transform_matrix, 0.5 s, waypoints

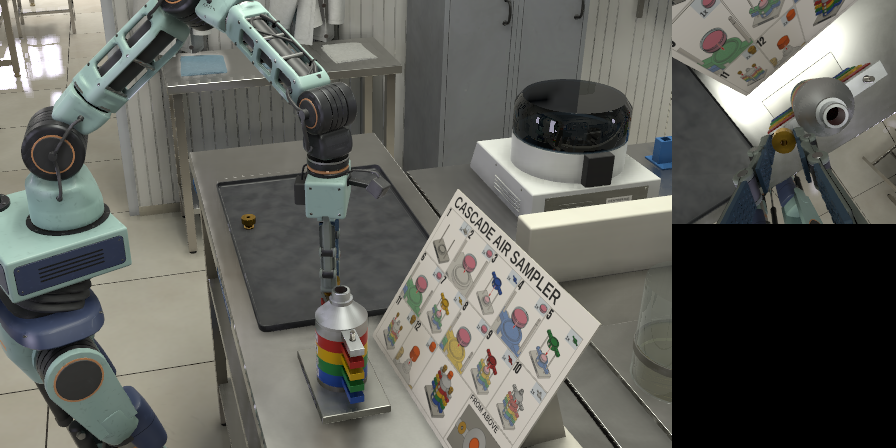R 287 -468 173, 1 1 -100, -66 -75 -1, 29. Base. Camera -413 -1474 910, 51 72 -47, 81 -58 -1
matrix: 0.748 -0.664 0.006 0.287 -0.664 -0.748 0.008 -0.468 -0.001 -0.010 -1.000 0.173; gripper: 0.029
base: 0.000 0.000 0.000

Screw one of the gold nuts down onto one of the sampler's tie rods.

matrix: 0.575 -0.818 0.001 0.287 -0.818 -0.575 0.003 -0.468 -0.002 -0.003 -1.000 0.172; gripper: 0.039
